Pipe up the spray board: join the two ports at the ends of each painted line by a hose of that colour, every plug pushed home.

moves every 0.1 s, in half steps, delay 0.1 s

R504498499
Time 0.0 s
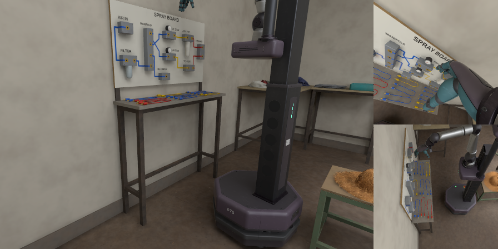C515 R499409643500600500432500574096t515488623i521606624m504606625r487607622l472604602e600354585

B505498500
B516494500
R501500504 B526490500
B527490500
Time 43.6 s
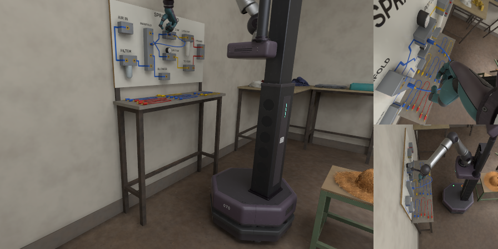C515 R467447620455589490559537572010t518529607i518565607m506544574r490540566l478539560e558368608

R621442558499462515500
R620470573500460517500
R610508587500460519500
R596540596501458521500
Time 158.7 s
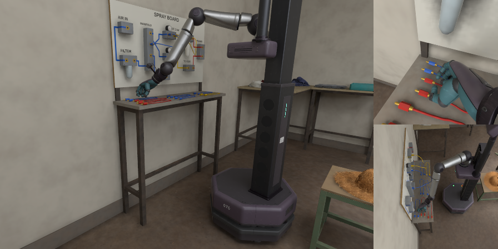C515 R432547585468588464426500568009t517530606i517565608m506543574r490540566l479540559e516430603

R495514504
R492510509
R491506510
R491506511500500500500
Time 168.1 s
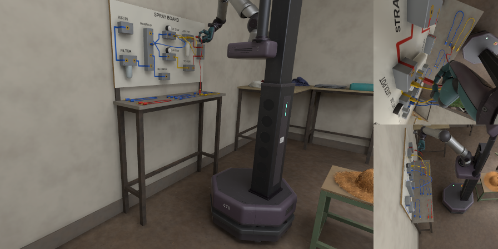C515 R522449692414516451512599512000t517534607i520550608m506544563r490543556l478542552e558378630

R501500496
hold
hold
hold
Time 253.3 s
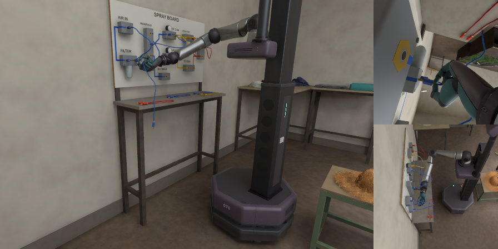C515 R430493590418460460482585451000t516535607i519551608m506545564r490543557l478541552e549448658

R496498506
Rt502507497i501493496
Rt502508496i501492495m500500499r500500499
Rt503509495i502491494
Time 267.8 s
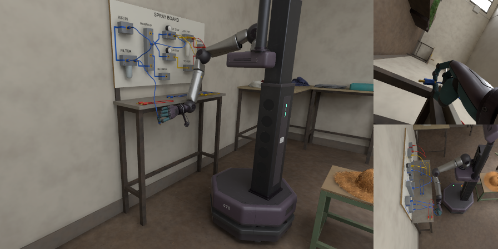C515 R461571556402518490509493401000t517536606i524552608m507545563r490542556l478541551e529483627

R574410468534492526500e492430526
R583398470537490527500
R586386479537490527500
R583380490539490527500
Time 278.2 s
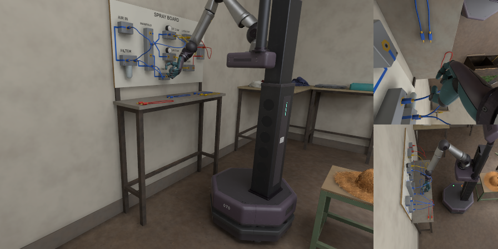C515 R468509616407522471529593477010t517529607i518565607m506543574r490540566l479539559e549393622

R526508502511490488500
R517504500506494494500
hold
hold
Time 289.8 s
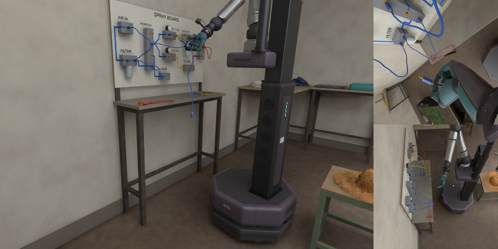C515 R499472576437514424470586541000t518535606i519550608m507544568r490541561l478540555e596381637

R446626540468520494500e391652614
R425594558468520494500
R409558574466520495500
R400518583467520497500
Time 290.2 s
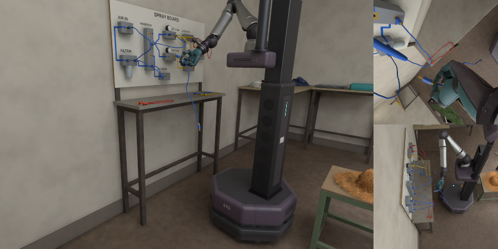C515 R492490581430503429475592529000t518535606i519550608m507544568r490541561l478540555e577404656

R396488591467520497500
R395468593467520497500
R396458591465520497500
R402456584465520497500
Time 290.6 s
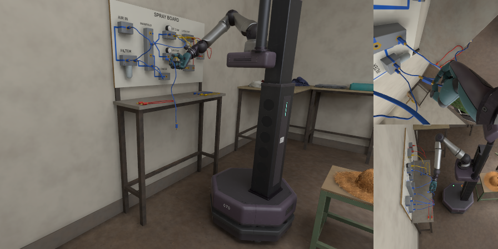C515 R474492595422492438480597513000t518535606i519550608m507544568r490541561l478540555e579420665

R414460576468520498500
R430466562474516498500
R446474546480512498500
R467482528487508500500
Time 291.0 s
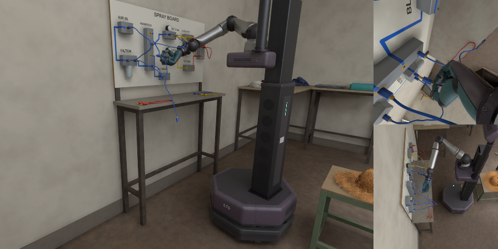C515 R459486608416483448482598497000t518535606i519550608m507544568r490541561l478540555e579427668

R484490514
hold
hold
hold
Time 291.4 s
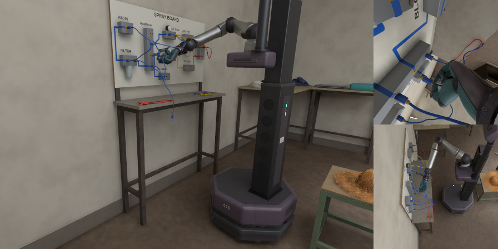C515 R455484612414481452482598493000t518535606i519550608m507544568r490541561l478540555e578429669

hold
hold
hold
hold
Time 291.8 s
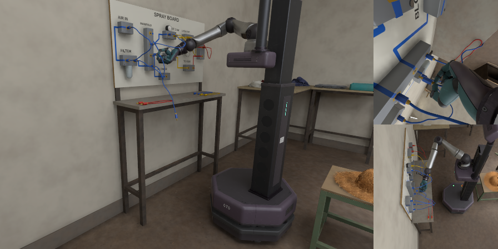C515 R454484612414480452482598492000t518535606i519550608m507544568r490541561l478540555e578429669

hold
hold
hold
R499504504496498495500
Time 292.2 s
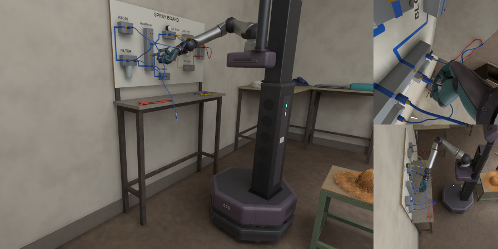C515 R454484612414480452482598493000t518535606i519550608m507544568r490541561l478540555e578429669

R496508512493496492500
R493508515
R488504515
R489502512
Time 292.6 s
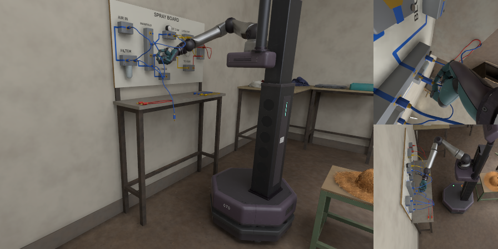C515 R454485613414482452485598490000t518535606i519550608m507544568r490541561l478540555e578430669

R489500510
R491498510
R492498507
R492498507
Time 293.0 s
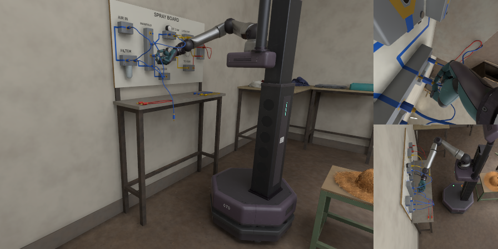C515 R452485615414482451486598489000t518535606i519550608m507544568r490541561l478540555e577431669

R494498506
hold
hold
hold
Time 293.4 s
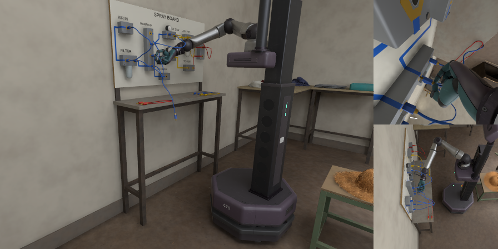C515 R451485616415482451486598489000t517535606i519550608m507544568r490541561l478540555e576431669

hold
R496496506492508490500
R494494506485514480500m500499502
R490492508478518472500r500499501l501500501e478444474
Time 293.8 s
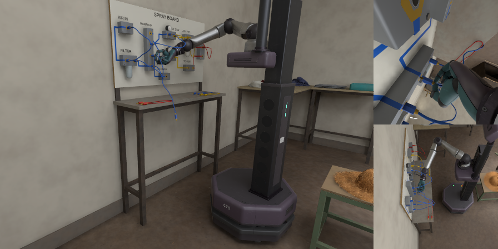C515 R451486616414483452487598488000t517535606i519550608m507544568r490541561l478540555e576431668

R487490511475520471500t502505497i502492495e475446471
R484492516480516479500e479460476
R486492520489510487500t502506497i502491495e486476484
R486494526e491492492
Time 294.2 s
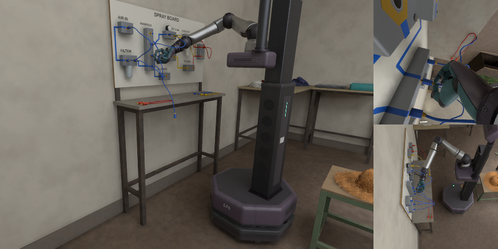C515 R449485617408490461499597477000t515535606i519551608m507543570r490541562l479540556e573422664

R483494529t504507496i502490494m499501499r500501499l500500499e495500498
R481494532e494504500
R478494535t505509496i503489493e494508502
R481494532e496506501
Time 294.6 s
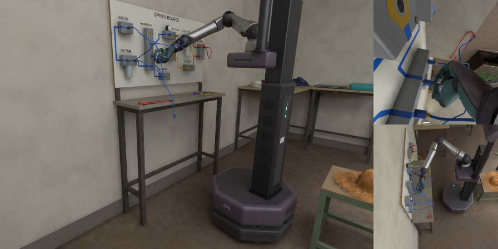C515 R448485618408492463502597475000t514535606i519551608m506544569r490541561l479540555e572421663

Rt505510495i503487492m500500499r500500499e496504499
R483494529501504502500
hold
Rt505511494i503485491m500500499r500500499l500500499
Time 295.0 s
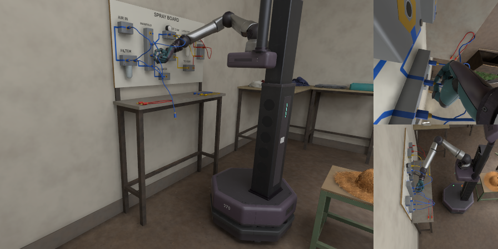C515 R448485618408493462502597475000t513535606i519551608m506544568r490541561l479540555e572422664

hold
Rt505512493i503484490m500500499
hold
Rt506514492i504483488m500500499r500501499l500501499
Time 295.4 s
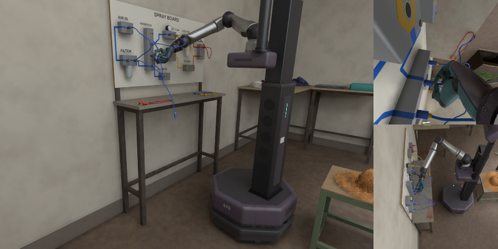C515 R448485618408493462502597475000t513535606i519551608m506544567r490541560l478540554e572422664

R483492529
hold
Rt506515491i504482487m500500499r500500499
hold
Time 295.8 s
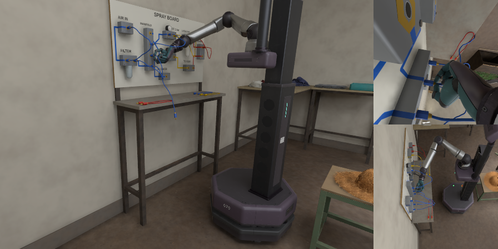C515 R448485618408493462502597475000t513535606i519552608m506544566r490542559l478541553e572422664

Rt506516490i504481486m500500499l501500499
hold
Rt506517489i504480485m500500499r499501499
Re494492494
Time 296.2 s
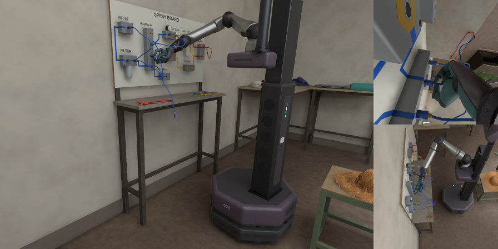C515 R448485618408493462502597475000t513536606i519552608m506544565r490542558l479541553e572422664

Rt507519488i505479484r500501499l500500499e490484489
Re488476485
Ri505478483m500501499r500500499e488476485
R489494518501502502500t506515491i504484488m500500501r500499501l500500501
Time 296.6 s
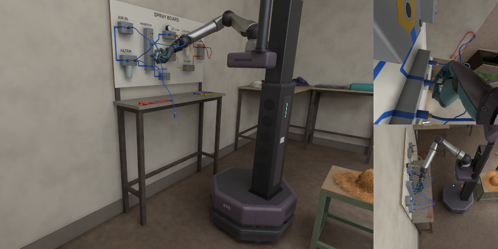C515 R448485618408493462502597475000t513536606i519552608m506544564r490543557l478541552e571420663

R498498505500500500500t505504497i501499496m500501504r500498503
R502498499t504494501i499512499m500499505r500498507l500499505
Rt504491501i498515500m500499508l500499504
R506500500t503490501i498515501r500499504
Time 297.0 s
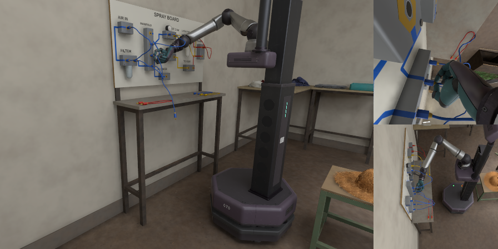C515 R448485619408492463502597475000t515535605i519555606m506545568r490541561l478541554e570418662

R508498504t504491502i499506501m500500505r500500502l500500502
R511496509t504493502m500500502r500500502
R518498509t501500500i500498500l500500502
R530500513t499503499
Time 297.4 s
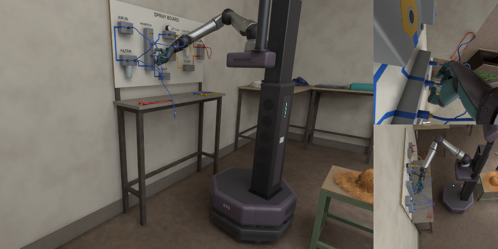C515 R448485619408493463502597475016t518525607i517568608m506544574r490540565l478540557e571417662

R541502515i500499500l501500501
R549506507499504498500l501499501
R550512491497508492500
R554520473492514488500
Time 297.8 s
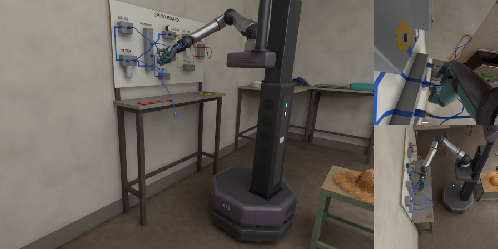C515 R452485621408493462502597475013t518527606i517567608m506543574r490540566l478540559e576417663

R560532460486518484500
R570544451481518481500
R578552444475518481500
R584560442471516483500
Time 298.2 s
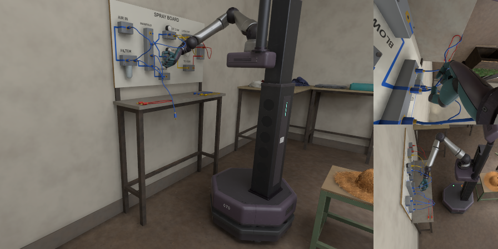C515 R462490616404498471507595469013t518527606i517567608m506543574r490540566l479539559e579415663

R585562441467514484500
R587564440463510485500
R588564442459508486500
R587566445456506488500
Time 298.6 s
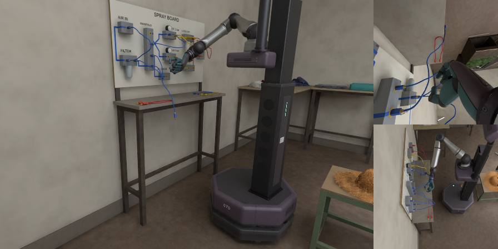C515 R473499609402502478512588455013t518527606i517567608m506543574r490540566l479539559e584424669

R587568447453504487500
R584572450451502485500
R583574452451502485500
R582578455450500483500
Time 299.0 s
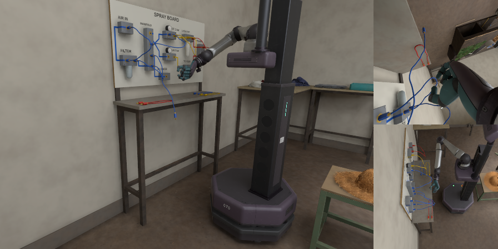C515 R486510601402505481516574435013t518527606i517567608m506543574r490540566l479539559e594444675

R579584458450500483500
R572590463449500481500
R563598468449502480500e540598486
R548604475450502477500e522592484
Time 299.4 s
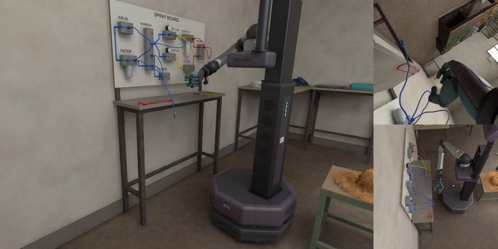C515 R499523594402508480522552417013t518527606i517567608m506543574r490540566l479539559e604462675

R531612481452502476500
R509616490455504473500
R488616496457506473500e449572481
R467610503458510470500e422558482
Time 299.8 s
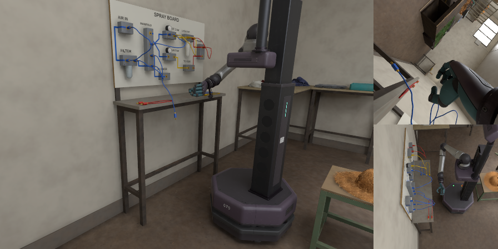C515 R506542590404515478525522406013t518527606i517567608m506543574r490540566l479539559e606476673

R448604507460514469500e404548480
R436590511464520468500e398532480
R432574511467524467500e400522479
R437556509475524471500e421516480
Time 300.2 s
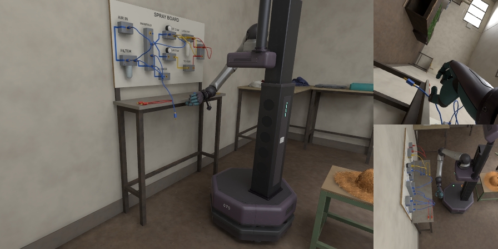C515 R501557591405524479522499402013t518527606i517567608m506543574r490540566l479539559e593485670

R446540504483520474500e439512483
R463522502490514482500e462508488
R479510501e479502495
Re493502498
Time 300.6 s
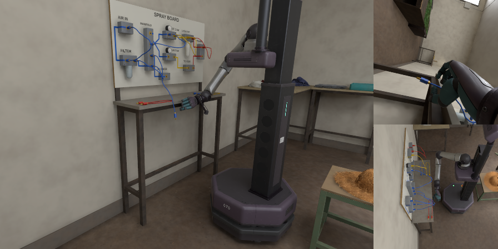C515 R490567592408538486508482402013t518527606i517567608m506543574r490540566l479539559e582487667

hold
hold
hold
R487504487503502501500e480504492
R475510477e463508485
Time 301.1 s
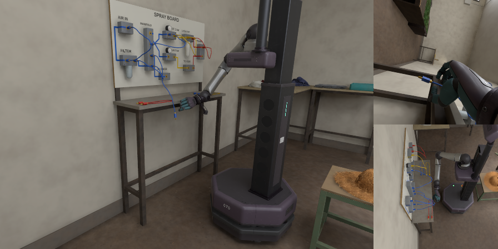C515 R489568593409539487506481402013t518527606i517567608m506543574r490540566l479539559e581487667

R466512476504500501500
R467510484503500501500
R472504493
R480502496
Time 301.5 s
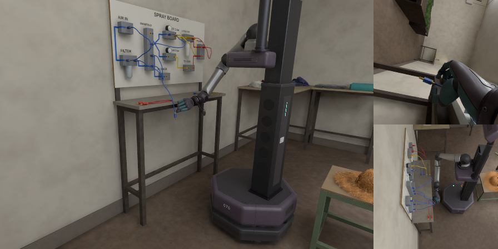C515 R485570590409539488506483402013t518527606i517567608m506543574r490540566l479539559e575488664

hold
hold
hold
R500498500
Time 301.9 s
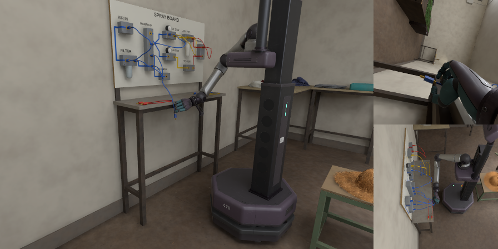C515 R482570589409539488505483402013t518527606i517567608m506543574r490540566l479539559e573489663

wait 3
Rt500504500i501495500
hold
Ri501495500
Rt500502500i500495500
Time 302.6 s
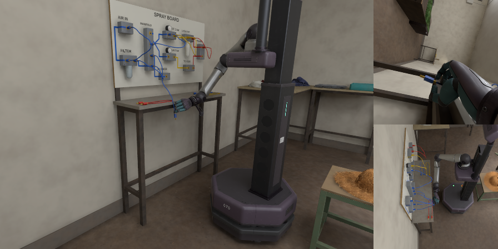C515 R482570589409539488505483402007t518530606i518562608m506543574r490540566l479539559e573489663

Rt500502500i500495500
Rt500502500i500495500
Rt500503500i501495500
Rt500503500i501495500
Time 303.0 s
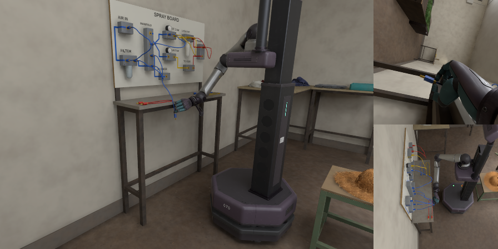C515 R482570589409539488505483402002t518533606i518557608m506543574r490540566l479539559e573489663

Rt500504500i501495499
Rt500499499i500499499
Rt500504498i500495497m500500499r500500499l500500499
Rt501508496i501492495m500500497r500500497l500500497
